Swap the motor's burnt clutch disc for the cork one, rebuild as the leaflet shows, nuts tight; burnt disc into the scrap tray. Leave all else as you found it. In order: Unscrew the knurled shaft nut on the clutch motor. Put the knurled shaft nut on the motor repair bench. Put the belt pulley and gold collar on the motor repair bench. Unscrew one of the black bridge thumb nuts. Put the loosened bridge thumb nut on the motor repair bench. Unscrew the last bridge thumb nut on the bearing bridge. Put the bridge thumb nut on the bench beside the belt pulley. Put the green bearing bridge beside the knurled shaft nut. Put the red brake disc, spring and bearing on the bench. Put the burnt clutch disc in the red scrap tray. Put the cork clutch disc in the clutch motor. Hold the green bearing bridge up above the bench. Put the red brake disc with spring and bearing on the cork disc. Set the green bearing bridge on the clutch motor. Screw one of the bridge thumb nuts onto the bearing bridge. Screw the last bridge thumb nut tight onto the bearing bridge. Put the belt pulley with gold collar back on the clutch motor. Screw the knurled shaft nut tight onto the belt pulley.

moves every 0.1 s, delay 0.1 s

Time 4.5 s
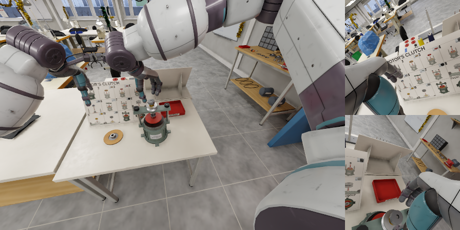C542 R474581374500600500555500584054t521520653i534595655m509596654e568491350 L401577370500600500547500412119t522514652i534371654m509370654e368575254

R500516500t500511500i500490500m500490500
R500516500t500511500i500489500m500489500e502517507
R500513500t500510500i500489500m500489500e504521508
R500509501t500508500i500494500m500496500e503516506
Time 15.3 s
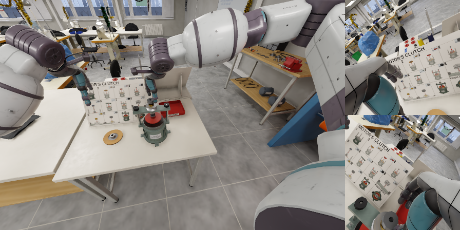C542 R475586385500600500462500593050t519520653i534590655m508590655e597504348 L401576369500600500547500412119t522514652i534371654m509370654e367575254

R477500502t501506500
R478500487t504504500
R483501475t506500501
R495501471t506494502
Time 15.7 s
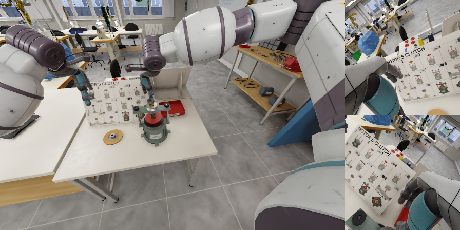C542 R468586384500600500462500592034t518536651i534590655m508590655e590501349 L402577369500600500547500412119t522514652i534371654m509370654e368575254

R507501472t503488502
R520501479t499487502e519504495
R526501487t497491501
R518501494t497498500
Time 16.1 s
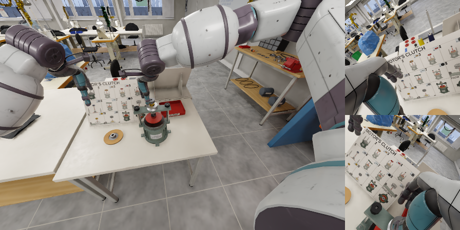C542 R470586375500600500462500593043t524526654i534590655m508590655e593501349 L402577370500600500547500412119t522514652i534371654m509370654e368575255

R506500498t498502500
Rt499503499
hold
hold
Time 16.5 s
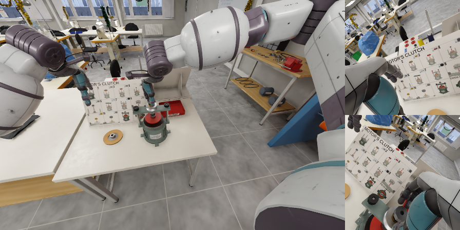C542 R474586374500600500462500593044t522525654i534590655m508590655e597502347 L402577369500600500547500412119t522514652i534371654m509370654e368575254

hold
hold
R501501501
hold
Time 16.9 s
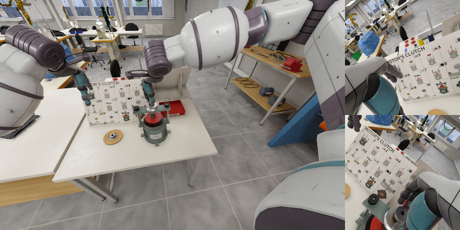C542 R474586374500600500462500593043t522526653i534590655m508590655e597502347 L401576369500600500547500412119t522514652i534371654m509370654e367575254

hold
hold
hold
Rt500503500i499495500m501496500 Lt500497501i500506501m500503500
R500501500t500506500i499492500m501493500 Lt500494501i500510501m500507500
